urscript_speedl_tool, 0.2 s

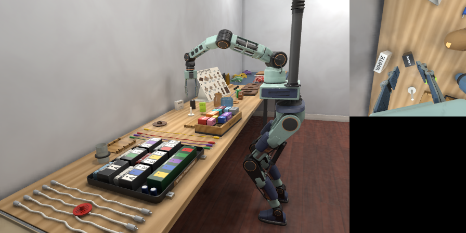R 106 351 1822, -1 100 0, 100 1 4, 58. Base. Camera 1235, -2 28 96, 100 7 0

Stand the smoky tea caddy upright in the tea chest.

speedl(in_tool([0.000, 0.000, 0.000, 0.00, 0.00, 0.00]), a=5)
rq_move(148)
set_base([0.000, -0.058, 0.00])
